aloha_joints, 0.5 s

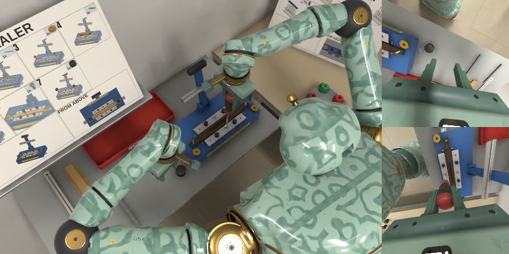R joints 141 15 -106 103 -82 96 -49, 410 -23 233, 0 -2 -100, 99 14 0, 29. L joints 121 61 -98 136 -111 109 -124, 359 231 142, 1 0 -100, -28 96 0, 44. Torso joints 267. Base. Camera 1 392 1096, 41 -27 -87, -55 -83 1
[2.120, 1.062, -1.714, 2.375, -1.942, 1.906, -2.167, 0.40, 2.454, 0.264, -1.852, 1.790, -1.436, 1.677, -0.854, 0.26, 0.267, 0.000, 0.000, 0.000]

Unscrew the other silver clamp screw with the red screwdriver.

[2.119, 1.061, -1.715, 2.373, -1.942, 1.906, -2.167, 0.40, 2.427, 0.285, -1.819, 1.815, -1.481, 1.686, -2.028, 0.00, 0.267, 0.000, 0.000, 0.000]
